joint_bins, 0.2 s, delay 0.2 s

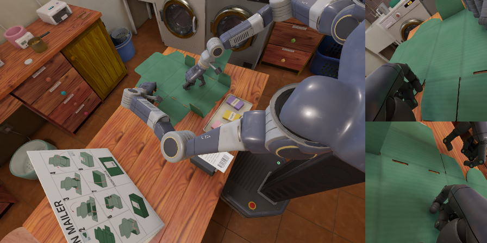R joints 25 73 -109 73 84 -31 -10, 530 -7 819, 0 0 -100, 52 86 0, 30, tips 16 16 107, 16 78 107, 6 44 74, -10 40 66, -22 39 60. L joints 28 58 -60 37 94 -58 -72, 656 172 836, 10 -16 -98, -51 84 -19, 30, tips 16 -16 107, 16 -79 108, 6 -43 74, -10 -40 66, -21 -39 60. Torso joints 600. Base. Camera 121 453 1550, 39 -31 -87, -75 -65 -10

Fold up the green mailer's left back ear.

128 128 128 128 128 128 127 88 128 128 128 128 128 128 128 128 128 128 128 128 128 128 128 123 129 127 124 126 129 130 81 128 128 128 128 128 128 128 128 128 128 128 128 128 128 128 128 128 128 128
